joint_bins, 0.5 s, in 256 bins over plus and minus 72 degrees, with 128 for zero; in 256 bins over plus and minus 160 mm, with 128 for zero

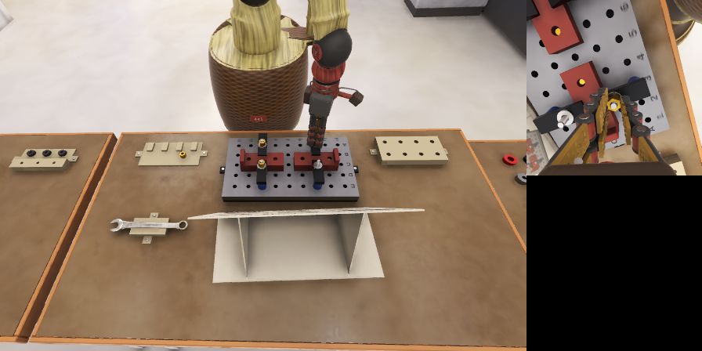R joints -27 1 43 112 -1 23 137, 384 182 104, 0 0 -100, -95 32 -1, 16. Torso joints 320. Base. Camera 958 61 709, -59 -4 -81, -2 100 -4

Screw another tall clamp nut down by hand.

128 128 128 128 128 128 119 61 128 128 128 128
